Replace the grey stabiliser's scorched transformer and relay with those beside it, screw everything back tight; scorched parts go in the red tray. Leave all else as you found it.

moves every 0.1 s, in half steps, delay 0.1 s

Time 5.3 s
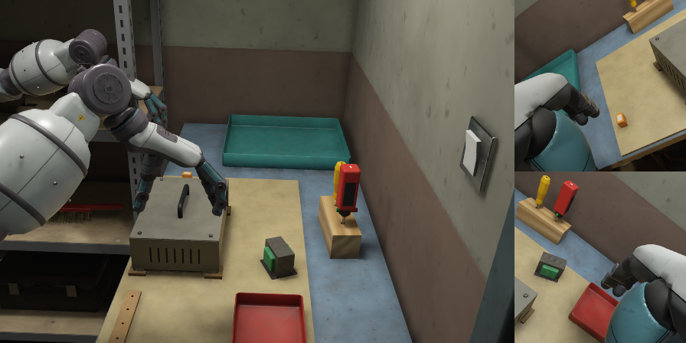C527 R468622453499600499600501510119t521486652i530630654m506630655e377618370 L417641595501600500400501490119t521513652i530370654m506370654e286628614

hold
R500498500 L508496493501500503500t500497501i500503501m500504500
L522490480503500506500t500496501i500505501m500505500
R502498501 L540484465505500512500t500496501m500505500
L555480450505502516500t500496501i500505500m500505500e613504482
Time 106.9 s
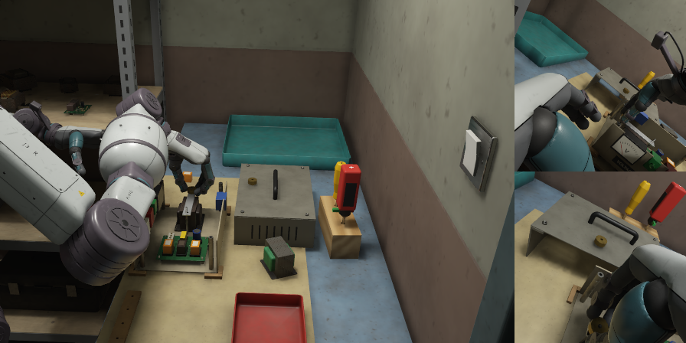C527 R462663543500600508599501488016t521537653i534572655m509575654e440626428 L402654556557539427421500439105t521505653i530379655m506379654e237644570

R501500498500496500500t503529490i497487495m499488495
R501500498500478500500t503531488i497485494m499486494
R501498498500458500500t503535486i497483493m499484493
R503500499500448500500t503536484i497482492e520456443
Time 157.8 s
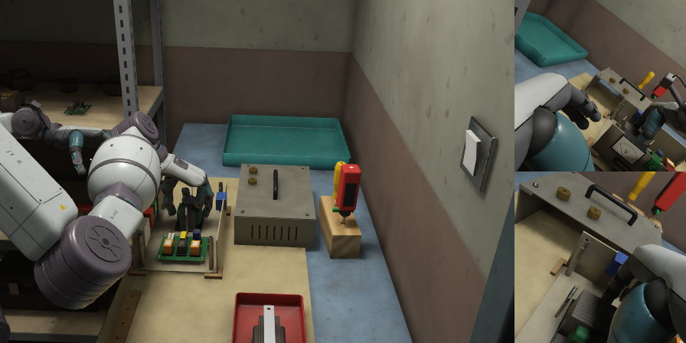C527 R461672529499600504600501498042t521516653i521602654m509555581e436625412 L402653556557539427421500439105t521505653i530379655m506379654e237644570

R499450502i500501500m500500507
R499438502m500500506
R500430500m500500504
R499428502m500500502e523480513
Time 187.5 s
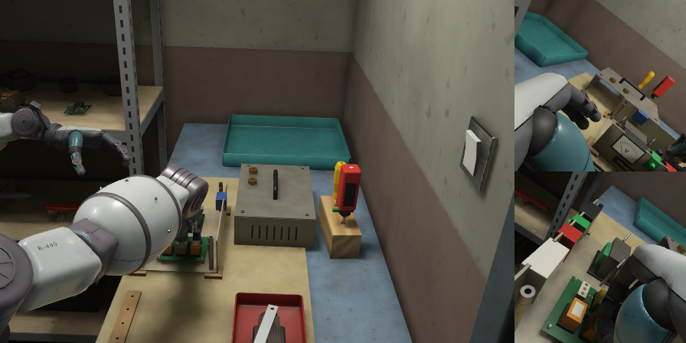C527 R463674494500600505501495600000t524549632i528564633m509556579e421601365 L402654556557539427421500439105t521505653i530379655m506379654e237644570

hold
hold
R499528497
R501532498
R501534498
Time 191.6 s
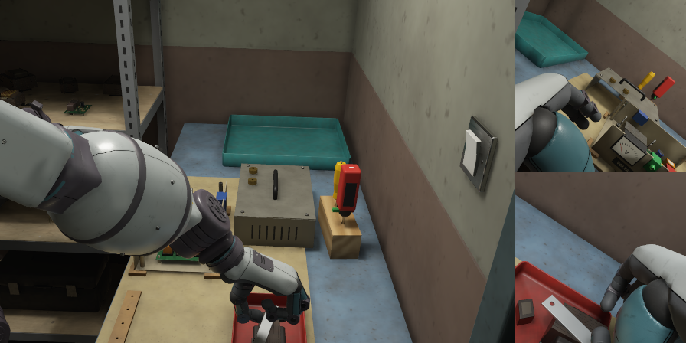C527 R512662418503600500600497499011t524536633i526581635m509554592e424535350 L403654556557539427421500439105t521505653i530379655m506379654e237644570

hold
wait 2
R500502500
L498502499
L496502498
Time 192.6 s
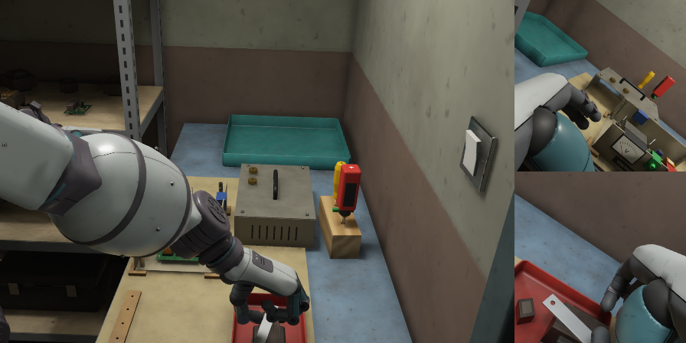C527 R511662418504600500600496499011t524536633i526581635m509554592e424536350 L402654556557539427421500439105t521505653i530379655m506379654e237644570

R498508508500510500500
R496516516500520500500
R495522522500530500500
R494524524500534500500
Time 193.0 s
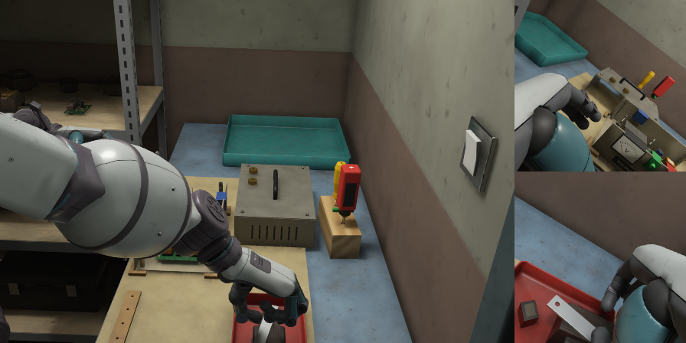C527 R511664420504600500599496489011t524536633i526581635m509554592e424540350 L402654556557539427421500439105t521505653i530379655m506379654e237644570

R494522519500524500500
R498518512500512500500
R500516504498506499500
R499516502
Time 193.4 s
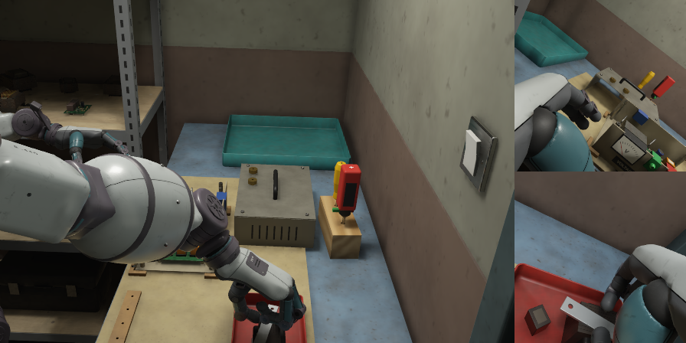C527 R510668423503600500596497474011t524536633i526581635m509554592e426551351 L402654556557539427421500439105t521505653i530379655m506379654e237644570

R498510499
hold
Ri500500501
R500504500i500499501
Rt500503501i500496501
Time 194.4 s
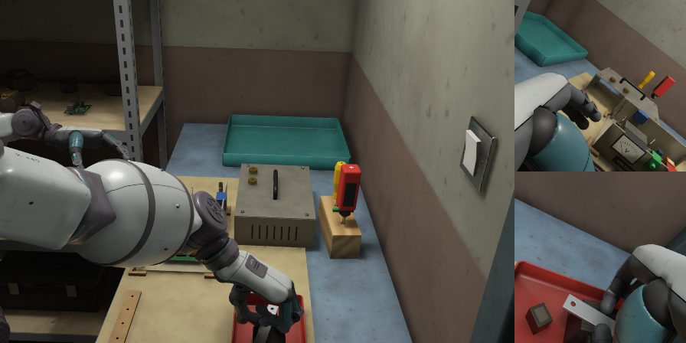C527 R510669424504600499596496473005t524540633i527576635m509554592e426554351 L402654556557539427421500439105t521505653i530379655m506379654e237644570

Rt501501498i501497498m500500498
Rt501503498m500499496
R498500499t501505498i501495498
R498492499m500500496
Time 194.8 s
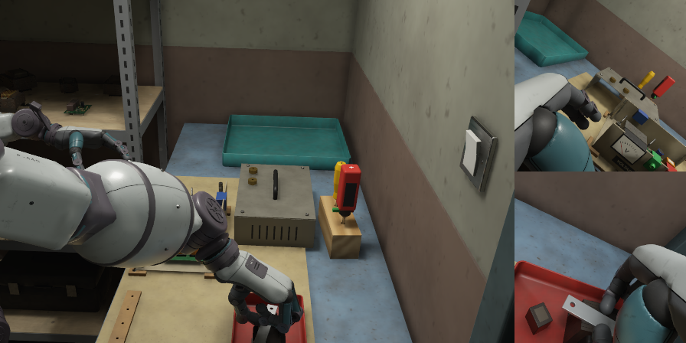C527 R510670423504600499596496473005t524539632i527575634m509554591e426554351 L402654556557539427421500439105t521505653i530379655m506379654e237644570

R500484500t501506498i501494498m500500496
R502478501t501507498i501493498m500500496
R500478500m500500496
R500478500
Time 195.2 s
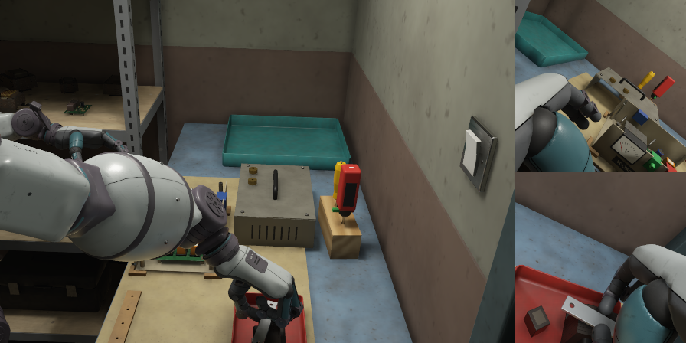C527 R510667423504600499596496473004t524539633i527574635m509554586e426551351 L402654556557539427421500439105t521505653i530379655m506379654e237644570

R500486500t501508497i501493497m500500496
hold
hold
Rm500501498
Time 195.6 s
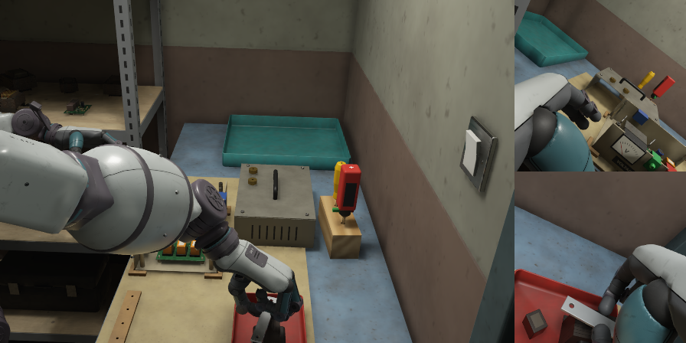C527 R510664423504600499596496473004t524539634i527574636m509554581e425549351 L402654556557539427421500439105t521505653i530379655m506379654e237644570

R499498502
R494494511
R488490525500498500500m500501499
R479488550500496500500
R469488572499494502500
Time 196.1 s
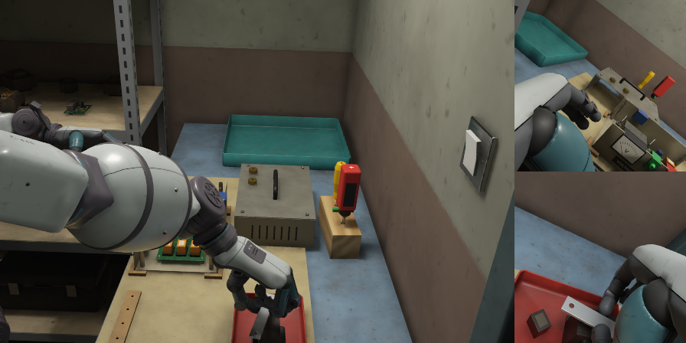C527 R509663426504600499596496474005t524540634i527574636m509555579e426550351 L402654556557539427421500439105t521505653i530379655m506379654e237644570

R461488588497494501500
R458488593498494499500
R458488598498494499500
R457486599499494502500
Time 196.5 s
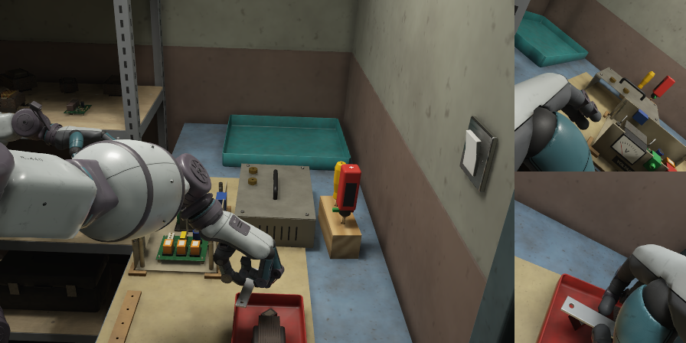C527 R502660441504600498597496477005t524540634i527574636m509556579e427562354 L402654556557539427421500439105t521505653i530379655m506379654e237644570

R455488598499492502500
R455488598498492499500
R457490599498494499500
R457492599497494501500e522590567
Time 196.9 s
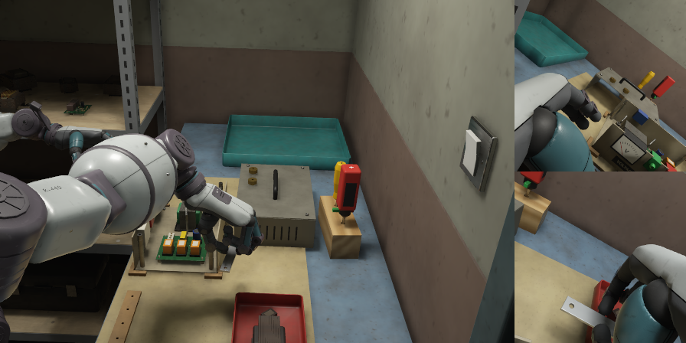C527 R491657465504600497598496483005t524540634i527574636m509556579e430581362 L402654556557539427421500439105t521505653i530379655m506379654e237644570

R457494599497494501500e524582573
R456498601499494502500
R455500598500494500500
R455500598498492499500
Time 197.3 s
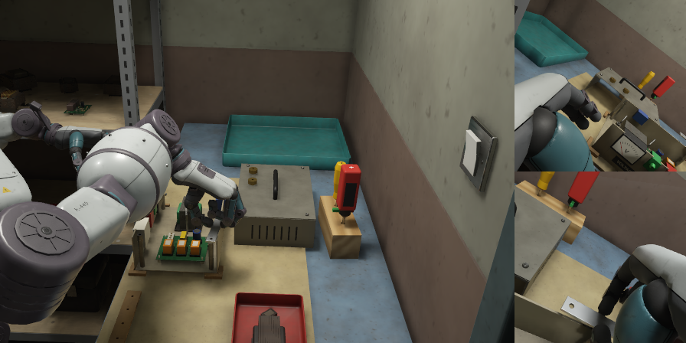C527 R482656487504600496599496487005t524540634i527574636m509556579e435600378 L402654556557539427421500439105t521505653i530379655m506379654e237644570

R457498599498492499500e519564595
R455500598497494501500e518556596
R455500598497494501500e514552599
R457498599500492500500e511548600
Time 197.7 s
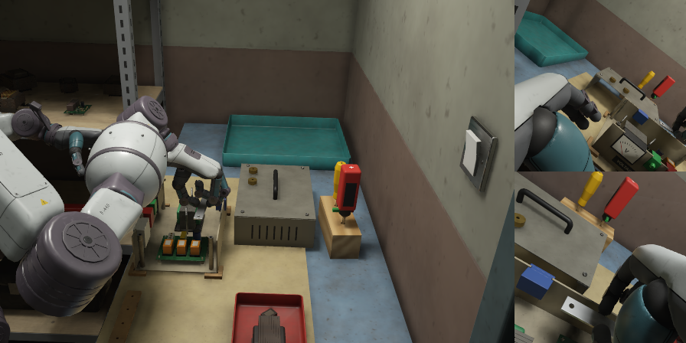C527 R472656508504600495600495493005t524540634i527574636m509556579e438615398 L402654556557539427421500439105t521505653i530379655m506379654e237644570

R459500591500494500500e508540593
R465502576498494499500
R476510553
R486522529
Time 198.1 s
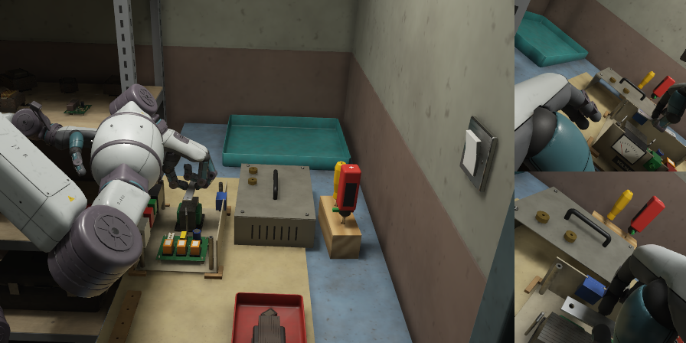C527 R464656526505600495600495497005t524540634i527574636m509556579e440623418 L402654556557539427421500439105t521505653i530379655m506379654e237644570

R493526512
R498524504502500501500
R500518500
hold
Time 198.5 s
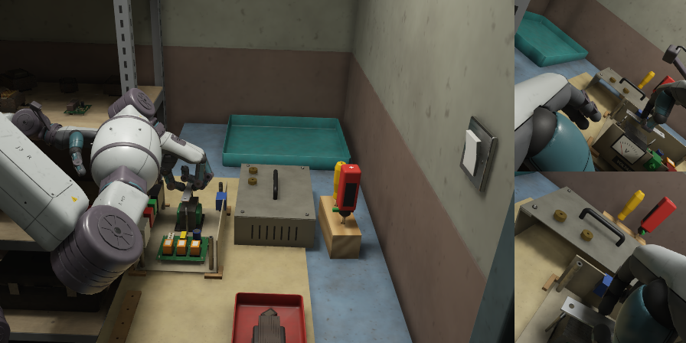C527 R462661532505600494600495498005t524540634i527574636m509556579e438627422 L402654556557539427421500439105t521505653i530379655m506379654e237644570

hold
hold
R500502500502500501500
R503506499
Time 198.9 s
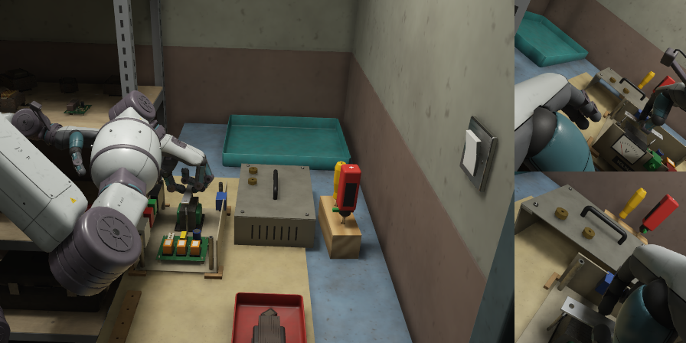C527 R462662532504600495600496498005t524540634i527574636m509556579e438627422 L402654556557539427421500439105t521505653i530379655m506379654e237644570

R503508499502500501500
R501508498
hold
hold
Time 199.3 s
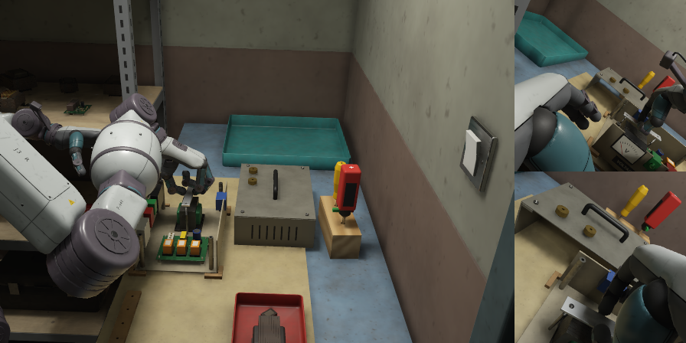C527 R462663532504600496600496498005t524540634i527574636m509556579e437627421 L402654556557539427421500439105t521505653i530379655m506379654e237644570

hold
R500504500504500500500
R498506499509500500500
R499508497510500499500 L500500500
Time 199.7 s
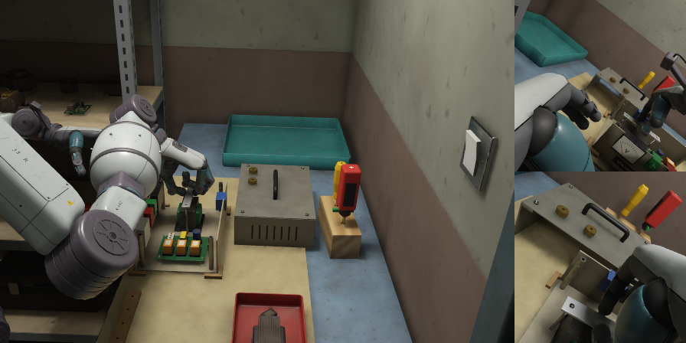C527 R462664532504600498600496498005t524540634i527574636m509556579e437627420 L402654556557539427421500439105t521505653i530379655m506379654e237644570

R499506497510500499500
hold
R500502500
hold
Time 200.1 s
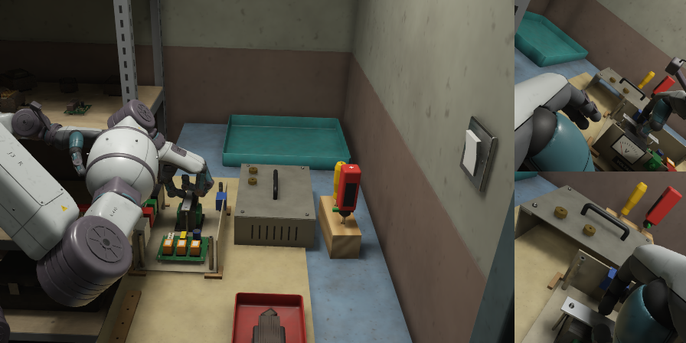C527 R462665531504600503600496498005t524540634i527574636m509556579e435628416 L402654556557539427421500439105t521505653i530379655m506379654e237644570

hold
R500504500502500501500
R500508500e501496494
R500510500503500499500
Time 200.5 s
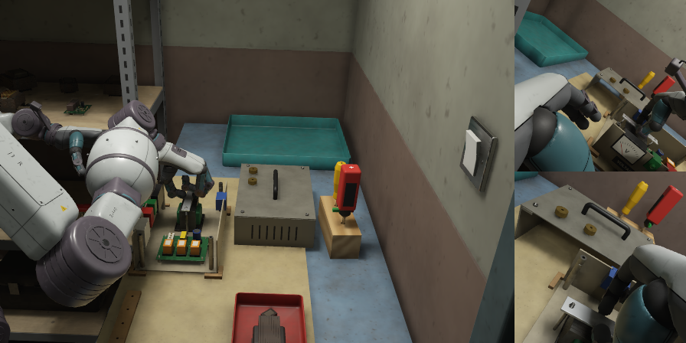C527 R462666532504600504600496498005t524540634i527574636m509556579e435628416 L402654556557539427421500439105t521505653i530379655m506379654e237644570

R500508500
R498510499
R500508500501500498500t501505498i501494497
Rt500502499i500498499
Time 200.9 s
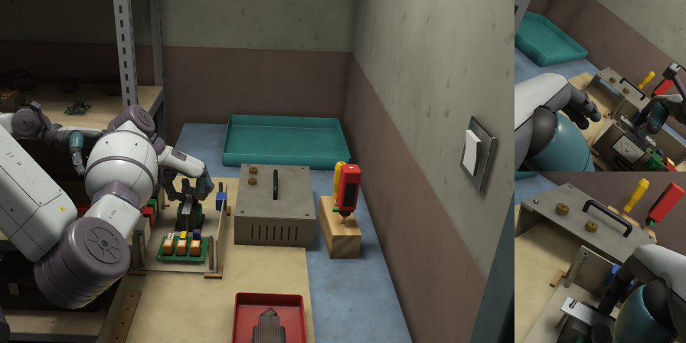C527 R462668532504600505600496498005t524540634i527574636m509556579e435628415 L402654556557539427421500439105t521505653i530379655m506379654e237644570

Rt500499500i500501500
hold
Rt500498500i500502500
Rt500497500i499504500m500499504
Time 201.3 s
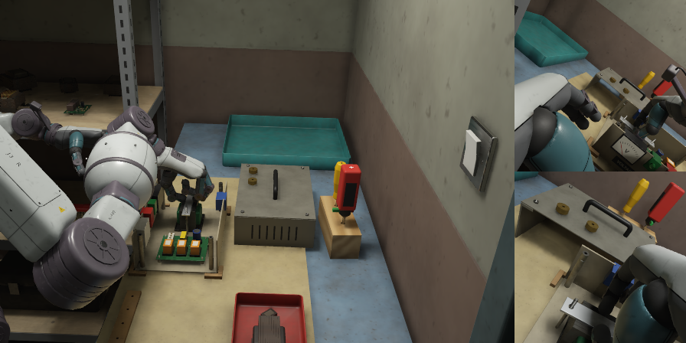C527 R462668532505600505600495498006t524539634i527575636m509556579e434628414 L402654556557539427421500439105t521505653i530379655m506379654e237644570

Rt500494500i499507500m500500507
Rt500494500i499508499m500501509
R500496500t500496500m500500508
R500480500m500499506
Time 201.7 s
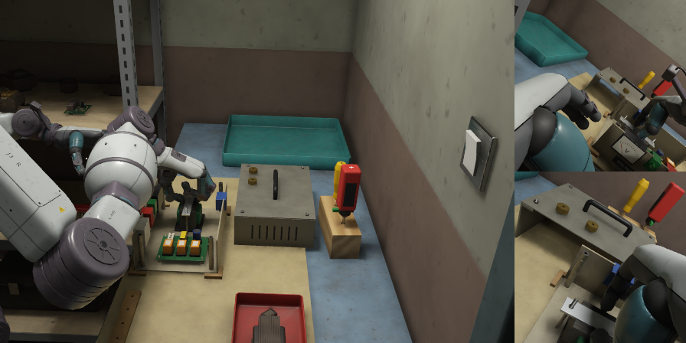C527 R462668532505600505600495498016t524533633i526582635m509556586e434628414 L402654556557539427421500439105t521505653i530379655m506379654e237644570

R501460498m500499505
R507438495e521480500
R514428492e528474499
R517438489
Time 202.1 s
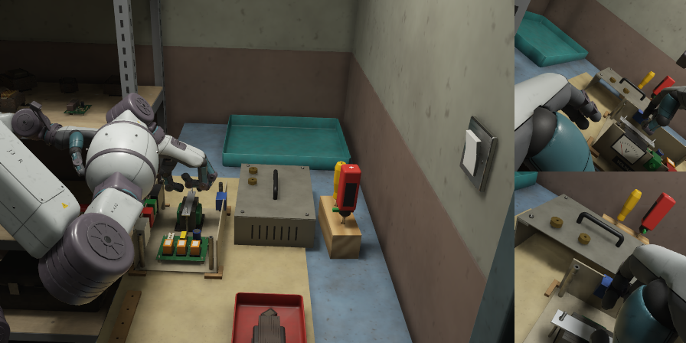C527 R463658531505600506600495498017t524533634i526584635m509554592e437626415 L402654556557539427421500439105t521505653i530379655m506379654e237644570

R515460490
R511478492
hold
hold
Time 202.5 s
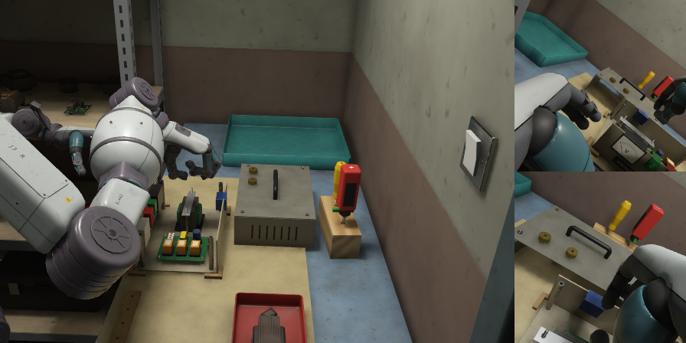C527 R466650529505600505600495498017t524533634i526584635m509554593e440622414 L402654556557539427421500439105t521505653i530379655m506379654e237644570

hold
Rt500499501i500501503m500500501
Rt501492510i500510512m499501514
Rt501477519i501527519m498518542
Rt499464518i503539515m499545556
Rt499464509i507533506m501571545
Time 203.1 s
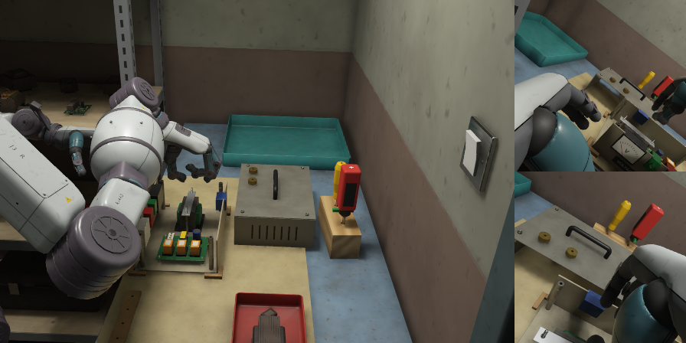C527 R466650529505600505600495498032t525524644i525596648m508556610e440622414 L402654556557539427421500439105t521505653i530379655m506379654e237644570

Rt497477500i507517499m502553520
Rt498488498i505505499m502532503
Rm501513499
hold
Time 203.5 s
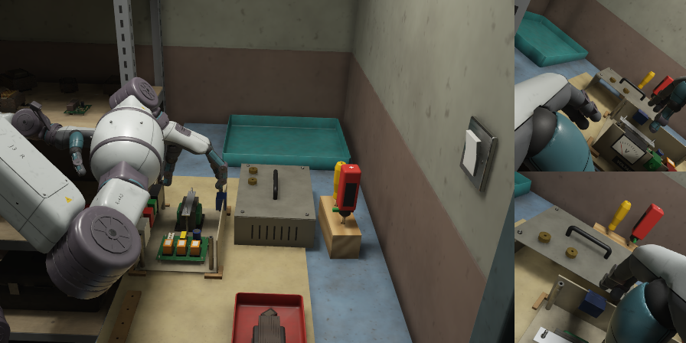C527 R466650529505600505600495498116t523488652i532627655m509622654e440622414 L402654556557539427421500439105t521505653i530379655m506379654e237644570

Rm500504500
R508500507500496500500t500503501i500495501m500494500
R519498520500488500500t499507501i500491501m500490500
R539498537499480502500t499510501i500489500m500488500
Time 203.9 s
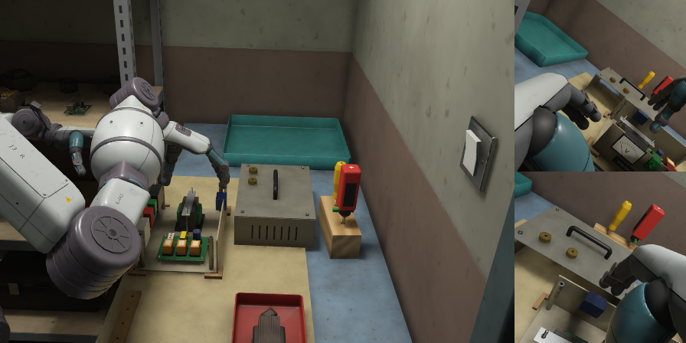C527 R466650530505600505600495499119t522486652i533628654m509629654e440622414 L402654556557539427421500439105t521505653i530379655m506379654e237644570

R560498556497470501500t500511501i501490500m500489501e529474523
R577498572497460501500t500510500i501490500m500489500e535466531
R587494582496454503500t500511500i500490500m500489500e538464539
R594496586496450503500t500511500i500489500m500489500e537466548
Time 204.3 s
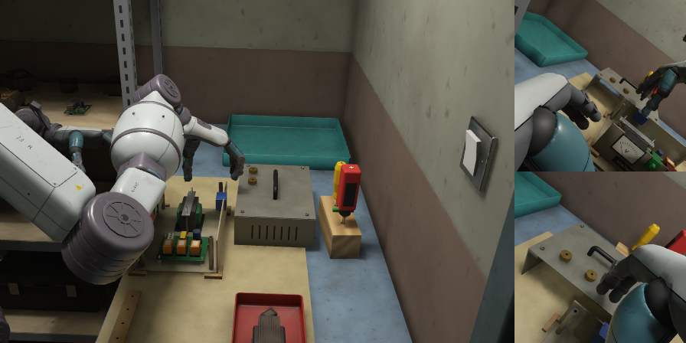C527 R478650541503600503598497520095t521499653i534614655m509614655e446617419 L402654556557539427421500439105t521505653i530379655m506379654e237644570

R595494589497450501500t500511500i500489500m500489500e536466554
R585498579500454500500t500511500i500489500m500488500e530470553
R569498565500462500500t500510500i500489500m500488500
R547508544500474500500t500510500i500489500m500489500
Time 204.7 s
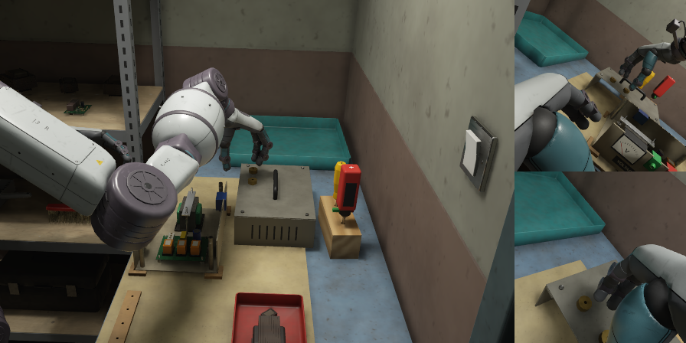C527 R495649557500600500586500550071t521511653i534602655m509602655e454609432 L402654556557539427421500439105t521505653i530379655m506379654e237644570

R524520522503488499500t500509500i500489500m500489500
R508522507t500510500i500495500m500495500
Rt500510500i500495500m500496500
Rt500501499m500498499
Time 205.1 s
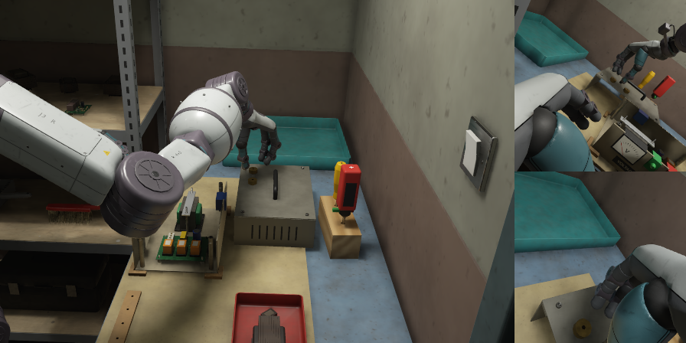C527 R504653565499600499577501563043t521524653i534588655m509587655e455609437 L402654556556539427421500439105t521505653i530379655m506379654e237644570

Rt500499500i500498500m500498500
Rt500501500i500499500
Rt500502500i500498500
Rt501507499i500496499m500497499
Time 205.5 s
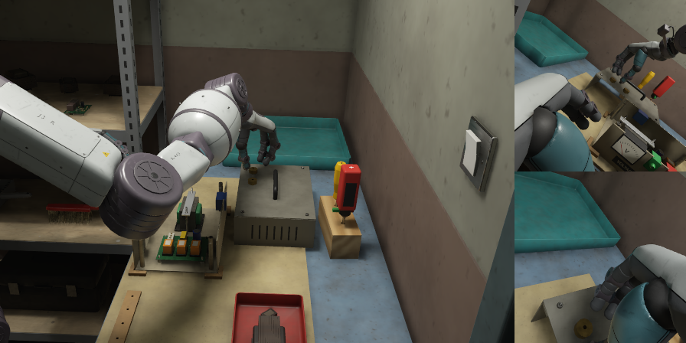C527 R504653565500600500578500563038t521527653i534585655m509585654e455609437 L402654556557539427421500439105t521505653i530379655m506379654e237644570

R498504504t500502500i500500499m500500499
R492512510t500502500i500501500m500501500
R491518511
R495520509
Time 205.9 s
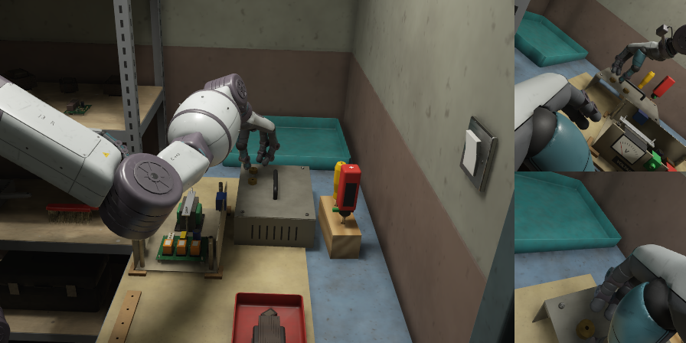C527 R503654566500600500578500563033t522531653i534584654m509584654e455609437 L402654556557539427421500439105t521505653i530379655m506379654e237644570

R498520504
R497520501
R500514500
R500506500
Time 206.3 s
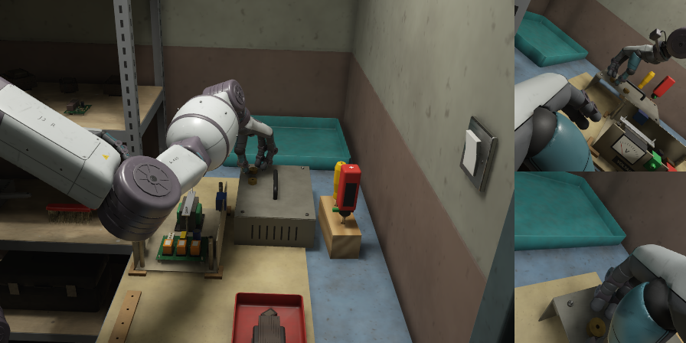C527 R502658567500600500578500563033t522531653i534585655m509585654e453611438 L402654556557539427421500439105t521505653i530379655m506379654e237644570

hold
Rt500501500i500498500m500498500
Rt500504500i500495500m500495500
Ri500495500
Rt500504500i500495500m500495500
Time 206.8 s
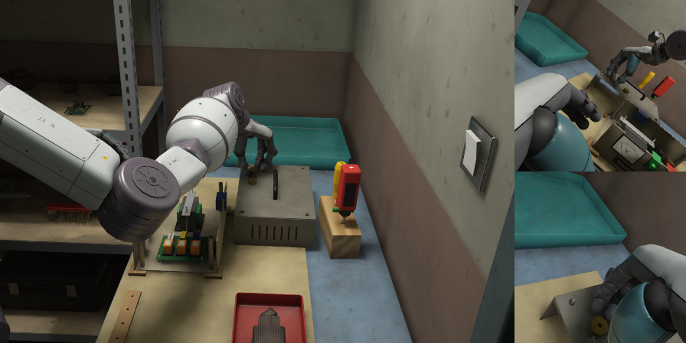C527 R502659567500600500577500563032t522532653i534584655m509584654e453612438 L402654556557539427421500439105t521505653i530379655m506379654e237644570

Rt500503500i500495500m500495500
Rt500503500i500495500m500495500
Rt499503500i500495500m500495500
Rt499504500i500494500m500495500
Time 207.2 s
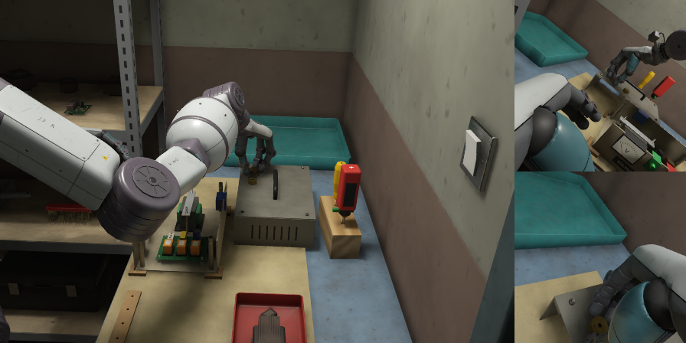C527 R502659567500600500578500563020t522537653i534576655m509577654e453612438 L402654556557539427421500439105t521505653i530379655m506379654e237644570

Rt500499500i500494500m500499500
Rt501503499i499498499m500499499
Rt501510497i499497498m500496498
Rt502515496i499497498m500495498
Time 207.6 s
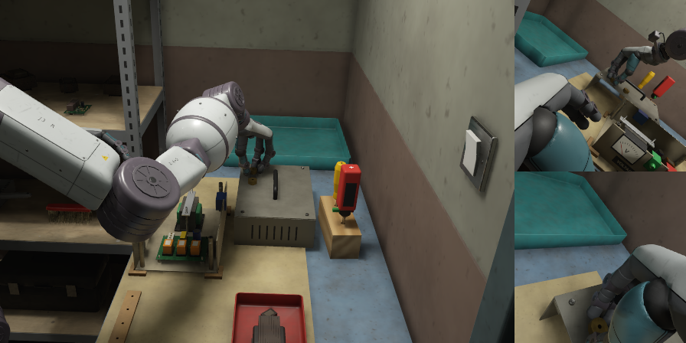C527 R502659567500600500578500563017t521536653i534572655m509574655e453612438 L402654556557539427421500439105t521505653i530379655m506379654e237644570

R500498500t501511497m500496498
R500490500t501510498i499495499m499495498
R500482500i499495498
R500474500
